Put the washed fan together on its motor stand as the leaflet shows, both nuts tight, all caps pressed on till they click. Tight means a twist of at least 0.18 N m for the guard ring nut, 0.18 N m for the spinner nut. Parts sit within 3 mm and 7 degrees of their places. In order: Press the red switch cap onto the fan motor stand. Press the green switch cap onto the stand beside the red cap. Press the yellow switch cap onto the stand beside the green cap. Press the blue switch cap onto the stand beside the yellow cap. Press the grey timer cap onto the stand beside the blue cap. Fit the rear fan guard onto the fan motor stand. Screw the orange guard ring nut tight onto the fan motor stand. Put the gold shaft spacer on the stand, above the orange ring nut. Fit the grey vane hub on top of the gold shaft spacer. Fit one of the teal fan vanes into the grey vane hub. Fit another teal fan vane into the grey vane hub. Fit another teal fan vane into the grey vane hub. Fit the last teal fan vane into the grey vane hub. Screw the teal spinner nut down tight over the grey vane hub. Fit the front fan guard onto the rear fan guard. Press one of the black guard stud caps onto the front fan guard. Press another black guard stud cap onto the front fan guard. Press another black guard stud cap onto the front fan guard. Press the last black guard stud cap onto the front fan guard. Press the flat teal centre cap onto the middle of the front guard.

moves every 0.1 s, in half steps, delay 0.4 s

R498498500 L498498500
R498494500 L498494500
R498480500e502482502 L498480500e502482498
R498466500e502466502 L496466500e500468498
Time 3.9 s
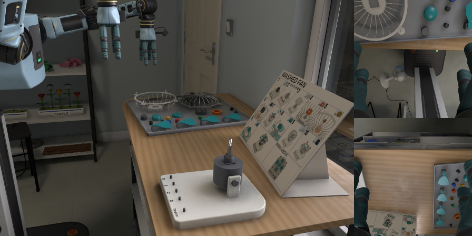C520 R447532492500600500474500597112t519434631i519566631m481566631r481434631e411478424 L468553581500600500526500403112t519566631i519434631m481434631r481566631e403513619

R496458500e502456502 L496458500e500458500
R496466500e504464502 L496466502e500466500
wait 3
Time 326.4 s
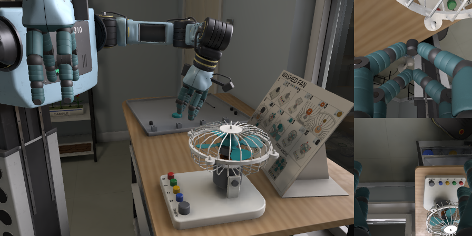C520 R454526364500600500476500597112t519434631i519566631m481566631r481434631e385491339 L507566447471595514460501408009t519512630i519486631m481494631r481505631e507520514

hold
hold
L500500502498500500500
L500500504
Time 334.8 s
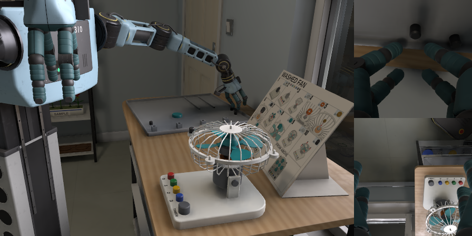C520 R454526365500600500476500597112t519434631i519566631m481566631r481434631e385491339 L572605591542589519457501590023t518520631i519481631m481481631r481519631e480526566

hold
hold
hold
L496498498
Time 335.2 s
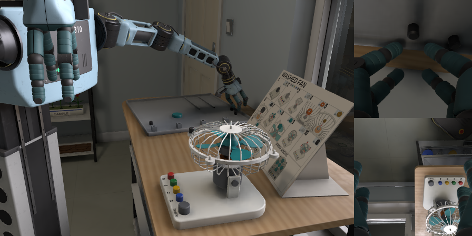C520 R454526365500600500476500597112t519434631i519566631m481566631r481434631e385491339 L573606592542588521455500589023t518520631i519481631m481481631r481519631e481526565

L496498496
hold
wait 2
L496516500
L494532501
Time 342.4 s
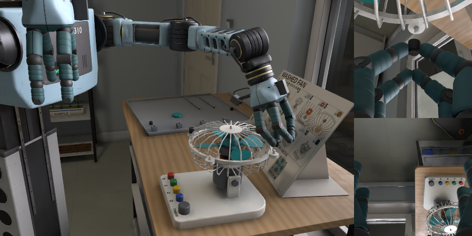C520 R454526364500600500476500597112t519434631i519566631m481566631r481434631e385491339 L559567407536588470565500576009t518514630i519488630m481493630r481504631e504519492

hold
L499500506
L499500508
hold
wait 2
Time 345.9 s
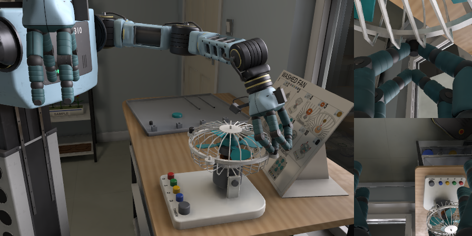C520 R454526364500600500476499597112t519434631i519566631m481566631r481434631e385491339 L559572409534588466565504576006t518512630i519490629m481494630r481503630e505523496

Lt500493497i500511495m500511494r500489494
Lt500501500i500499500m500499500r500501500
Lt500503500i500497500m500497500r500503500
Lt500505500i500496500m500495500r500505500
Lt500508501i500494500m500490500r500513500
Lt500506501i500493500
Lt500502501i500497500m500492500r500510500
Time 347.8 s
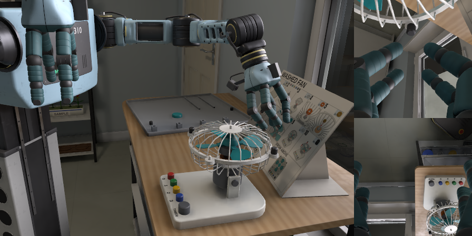C520 R454526364500600501476499597112t519434631i519566631m481566631r481434631e385491339 L555558416531588463572504569023t518520631i519481631m481480630r481519631e507517507

L403518651502566502500
L403520651502566502500
L401524651502566500500
L401530651502564500500
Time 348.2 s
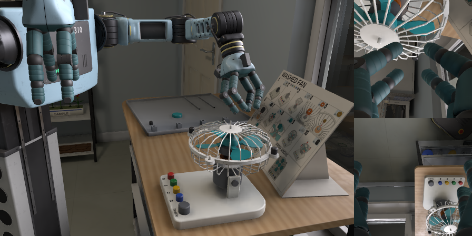C520 R454526364500600501476499597112t519434631i519566631m481566631r481434631e385491339 L541557437520587455590502544023t518520631i519481631m481480631r481519631e504518533

L403536649502564500500
L403542649502564502500
L405548647502564502500
L405554645502564502500
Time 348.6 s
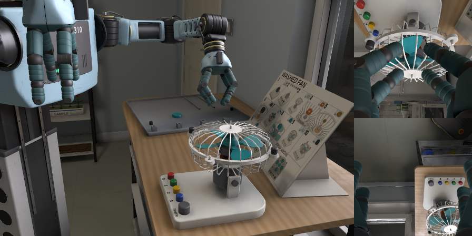C520 R454526364500600501476499597112t519434631i519566631m481566631r481434631e385491339 L527560459504588452599501512023t518520631i519481631m481480631r481519631e492520555

L407560644502562502500
L407566642502560500500
L409572642502560500500e398480532
L409574642500560500500e407478521
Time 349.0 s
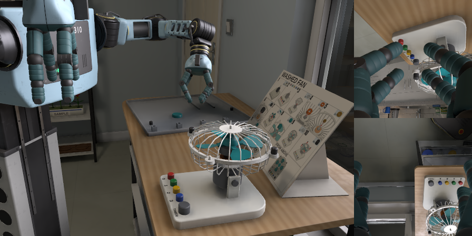C520 R454526364500600501476499597112t519434631i519566631m481566631r481434631e385491339 L513566482490588453598501479023t518520631i519481631m481480631r481519631e474519570

L412576640500560500500e414480516
L412578640500558500500
L411578642502558500500
L411578642502558500500
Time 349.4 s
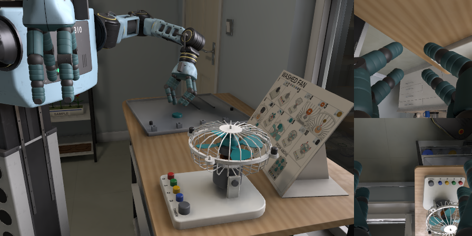C520 R454526364500600500476500597112t519434631i519566631m481566631r481434631e385491339 L499575503476588459587500450023t518520631i519481631m481480631r481519631e457515578

L412578640502558500500
L418576633502556500500e462480498
L426570619502550500500e474486497
L442562595502540500500e488494499
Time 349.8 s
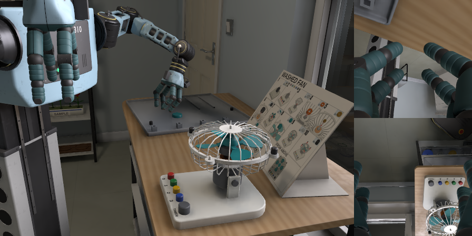C520 R454526364500600500476500597112t519434631i519566631m481566631r481434631e385491339 L486587524466588468568499427023t518520631i519481631m481480631r481519631e444511580

L457552566502528500500e498498500
L474536540
hold
L493508507
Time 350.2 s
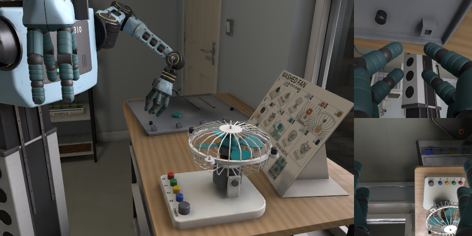C520 R454526364500600500476500597112t519434631i519566631m481566631r481434631e385491339 L474599545458588478544499410023t518520631i519481631m481480631r481519631e438508580

hold
hold
hold
hold
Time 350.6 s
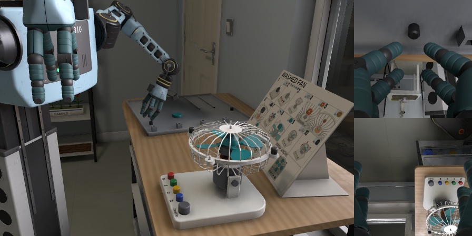C520 R454526364500600500476500597112t519434631i519566631m481566631r481434631e385491339 L469605553456588484534500406023t518520631i519481631m481480631r481519631e437508580

hold
L498500496
hold
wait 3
L500518498
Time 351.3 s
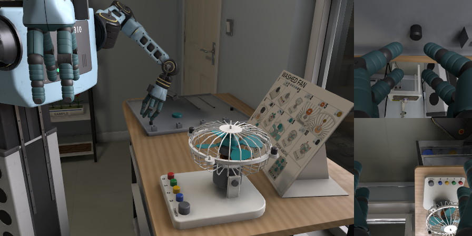C520 R454526364500600500476500597112t519434631i519566631m481566631r481434631e385491339 L469606553456588484533500406023t518520631i519481631m481480631r481519631e437508580

L502536498
L502536498
hold
hold
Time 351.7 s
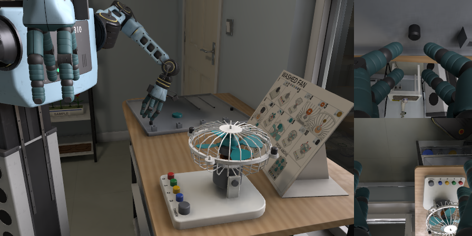C520 R454526364500600500476500597112t519434631i519566631m481566631r481434631e385491339 L469606553456588484533500406023t518520631i519481631m481480631r481519631e438508580

hold
hold
Lt500495500i500506500m500506500r500496500
L498500500
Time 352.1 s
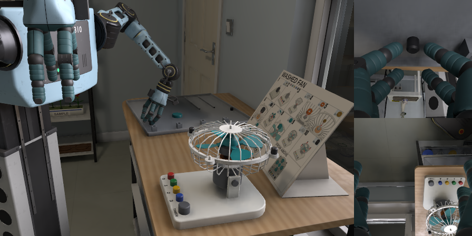C520 R454526364500600500476500597112t519434631i519566631m481566631r481434631e385491339 L469611553455588484533500406023t518520631i519481631m481480631r481519631e441509580

Lt500495500i500506500m500506500r500496500
Lt500495500i500506499m500506499r500496500
L498500500t500495500i500503500m500506500r500496500
Lt500501500i500501500m500506500r500496501
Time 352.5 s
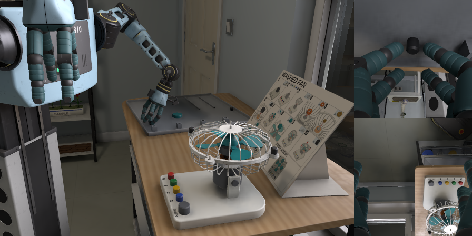C520 R454526364500600500476500597112t519434631i519566631m481566631r481434631e385491339 L469611553456588484533500406019t518518631i519483631m481483631r481518631e441510580

Lm500505500r500496500
Li500501499m500505500r500495500
Lm500504500r500495500
Lr500495500
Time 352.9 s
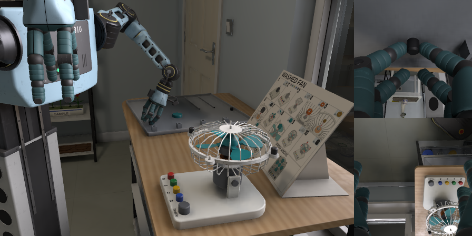C520 R454526364500600500476500597112t519434631i519566631m481566631r481434631e385491339 L469611553456588484533500406012t518514632i519486632m481489631r481513631e441510580

Lt500499500r500495500
Lt500496499i500507498m500506497r500495498
Lt500492497i500512495m500512494r500490494
Lt500490496i500516493m500516491r500487492
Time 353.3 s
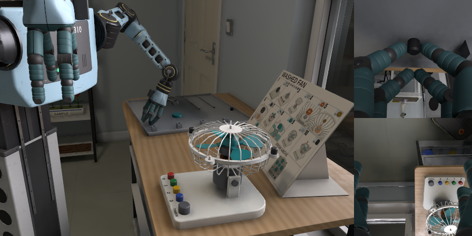C520 R454526364500600500476500597112t519434631i519566631m481566631r481434631e385491339 L469611553456588484533500406014t518516631i519486631m481494631r481509631e441510580

Lm500515492
Lr500487493
Li500514494
hold
hold
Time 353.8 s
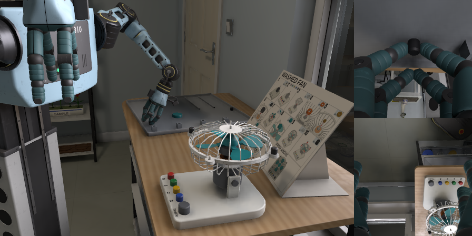C520 R454526364500600500476500597112t519434631i519566631m481566631r481434631e385491339 L469611553456588484533500406010t518514631i519488631m481495631r481507631e442510580

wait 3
L503478494500504500500
L510456485500512500500
L528434461500528500500
L547422434500548500500
L567416408500566500500
L581412392500578500500
L590412382500584500500
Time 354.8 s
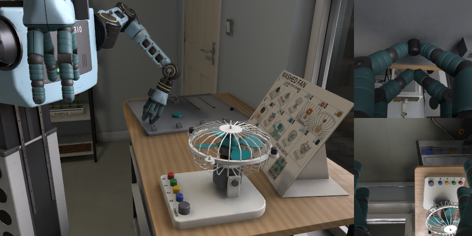C520 R454526365500600500476500597112t519434631i519566631m481566631r481434631e385491339 L470609552456588485532500405009t518514630i519488631m481496631r481507630e441509580

L595412377500588500500
L595414375500590500500
L597416373500590500500
L597420369500592500500e661544395
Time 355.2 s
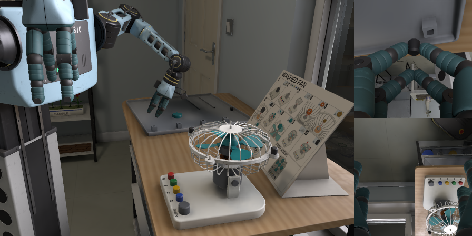C520 R454526364500600500476500597112t519434631i519566631m481566631r481434631e385490339 L478597541453588498504500400009t518514630i519488631m481496631r481507630e448511579

L600424367500592500500e655522375
L604432364500596500500e645492358
L606438362500598500500e628466348
Re500498500 L609448358500598498500e606438340
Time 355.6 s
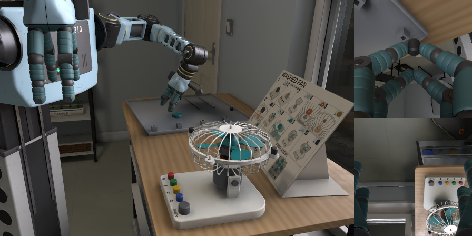C520 R454526364500600500476500597112t519434631i519566631m481566631r481434631e385491339 L493584523458588519459500409009t518514630i519488631m481496631r481507630e471520572

L609456356500600498500e585420334
L611462356500600496500e561404331
L613468354500602496500e537398331
L615474355498602496500e518414335
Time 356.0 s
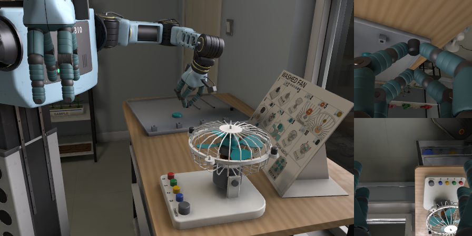C520 R454526364500600500476500597112t519434631i519566631m481566631r481434631e385491339 L509574504470588537421499439009t518514630i519488631m481496631r481507630e493522553

L615476355498602496500
L610480362498596496500
L599486373498588496500
L576500403498570496500
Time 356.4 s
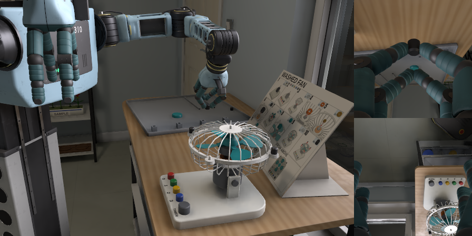C520 R454526364500600500476500597112t519434631i519566631m481566631r481434631e385491339 L526568482492588546401498486009t518514630i519488631m481496631r481507630e504510528

L551512433498550496500
L528514463
hold
hold
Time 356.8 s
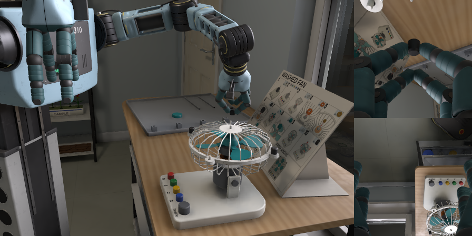C520 R454526364500600500476500597112t519434631i519566631m481566631r481434631e385491339 L543565461515588545406498534009t518514630i519488631m481496631r481507630e505503506

hold
hold
hold
hold
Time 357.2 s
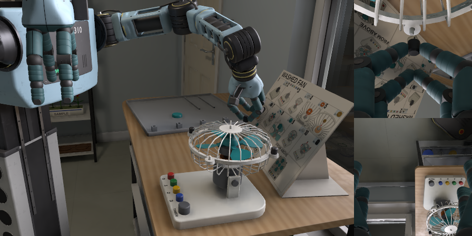C520 R454526364500600500476500597112t519434631i519566631m481566631r481434631e385491339 L550567452524588540415499553009t518514630i519488631m481496631r481507630e504505498

hold
L499500506
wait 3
L498498504
hold
